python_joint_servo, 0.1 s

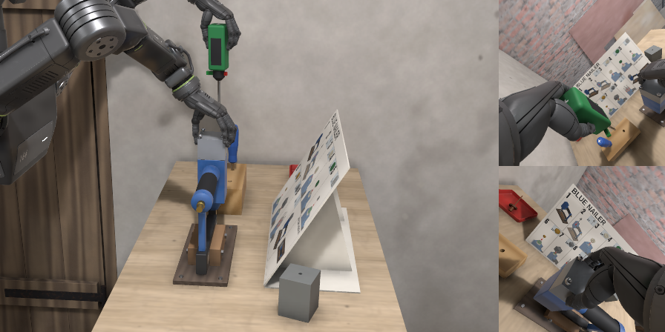R joints 128 2 -116 99 87 -64 96, 494 84 1036, 0 -1 -100, 100 2 0, 55, tips 12 7 105, 17 75 105, 3 75 106, -10 75 102, -23 71 92. L joints 148 60 -115 103 105 -77 32, 485 267 1216, 0 -5 -100, -99 17 0, 36, tips 13 -17 104, 17 -65 106, 3 -66 105, -10 -58 102, -23 -61 92. Torso joints 679. Base. Camera 661 -1251 1463, -6 94 -34, 100 7 2
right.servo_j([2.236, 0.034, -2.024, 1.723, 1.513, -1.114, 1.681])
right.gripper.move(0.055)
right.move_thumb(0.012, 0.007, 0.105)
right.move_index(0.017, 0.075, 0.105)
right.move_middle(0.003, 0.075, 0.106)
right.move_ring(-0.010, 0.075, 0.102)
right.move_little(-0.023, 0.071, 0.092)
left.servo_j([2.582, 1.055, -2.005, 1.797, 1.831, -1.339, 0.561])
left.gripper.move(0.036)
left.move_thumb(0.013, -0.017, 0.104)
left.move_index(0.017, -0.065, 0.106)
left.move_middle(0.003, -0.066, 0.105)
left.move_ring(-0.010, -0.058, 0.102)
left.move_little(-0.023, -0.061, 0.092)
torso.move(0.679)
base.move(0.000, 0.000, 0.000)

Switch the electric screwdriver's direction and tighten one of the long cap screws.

right.servo_j([2.235, 0.032, -2.024, 1.724, 1.512, -1.114, 1.683])
right.gripper.move(0.059)
right.move_thumb(0.012, 0.005, 0.105)
right.move_index(0.017, 0.077, 0.105)
right.move_middle(0.004, 0.078, 0.106)
right.move_ring(-0.010, 0.078, 0.102)
right.move_little(-0.023, 0.073, 0.092)
left.servo_j([2.583, 1.054, -2.004, 1.795, 1.832, -1.341, 0.561])
left.gripper.move(0.021)
left.move_thumb(0.016, -0.055, 0.088)
left.move_index(0.017, -0.041, 0.100)
left.move_middle(0.004, -0.051, 0.100)
left.move_ring(-0.009, -0.058, 0.102)
